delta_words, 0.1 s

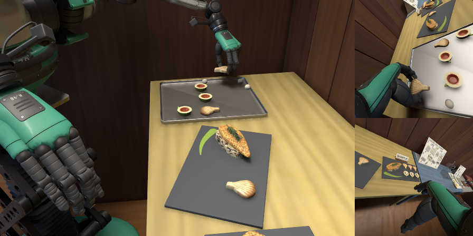R -170 277 311, 0 100 0, 85 0 -52, 96, tips 15 -12 123, 21 106 124, 4 106 125, -13 107 122, -28 104 102. L 166 424 1066, 1 100 0, -51 0 86, 39, tips 16 -19 124, 23 -73 125, 6 -73 125, -9 -40 59, -21 -39 54. Base. Camera 504, -2 51 86, 100 4 0

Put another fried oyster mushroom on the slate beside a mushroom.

R right 0 L left 5 up 9 near 54 cw 2 close 15t501489498i499506499m500504499r500499499l500500499
